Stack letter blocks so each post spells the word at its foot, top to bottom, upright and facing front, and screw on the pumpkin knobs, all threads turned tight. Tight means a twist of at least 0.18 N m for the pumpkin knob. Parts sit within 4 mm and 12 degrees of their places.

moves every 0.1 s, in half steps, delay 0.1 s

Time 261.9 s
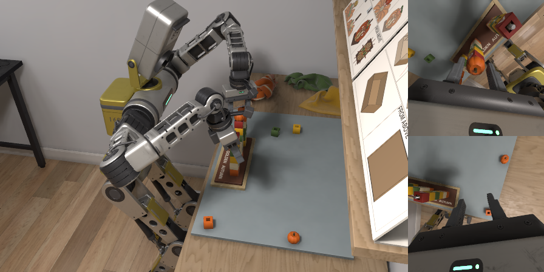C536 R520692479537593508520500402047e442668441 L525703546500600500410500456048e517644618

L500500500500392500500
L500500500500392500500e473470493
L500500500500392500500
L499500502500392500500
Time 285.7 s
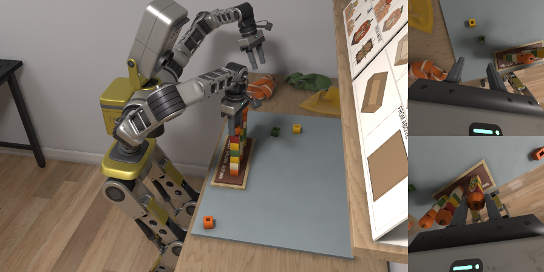C536 R520702525500600500425500434037e471639473 L550686612529593477439500421049e497665679

R500500500500608500500e493490510
R500500500500608500500e498498503
R500500500500604500500
R500500500500592500500
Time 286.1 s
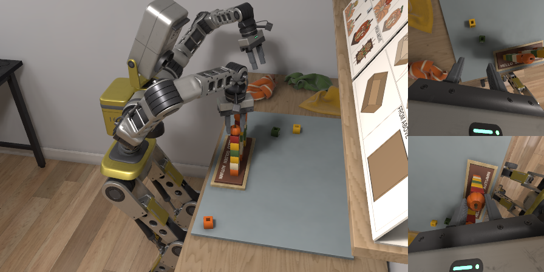C536 R520702525500600500400500508037e469636475 L550686612529593477439500421049e497665679

R500500500500572500500
R500500500500540500500
R500500500499514502511
hold
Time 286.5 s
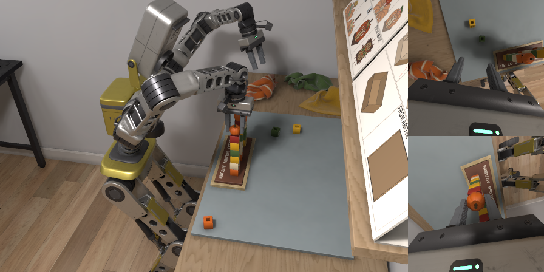C536 R520702525500600500406500533048e468634477 L550686612529593477439500421049e497665679

hold
hold
R500500500500498500500
R500500500500490500500
R498500499500480500500
